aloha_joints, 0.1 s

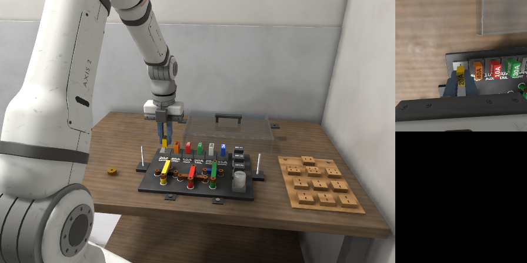R joints -15 27 109 0 44 -7, 545 128 61, 0 0 -100, 36 -93 0, 13. Torso joints 469. Base. Camera -94 -317 458, 80 42 -43, 47 -88 1
[-0.258, 0.479, 1.897, 0.001, 0.768, -0.116, 0.12, 0.469, 0.000, 0.000, 0.000]

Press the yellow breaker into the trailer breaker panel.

[-0.258, 0.481, 1.897, 0.001, 0.765, -0.116, 0.00, 0.469, 0.000, 0.000, 0.000]
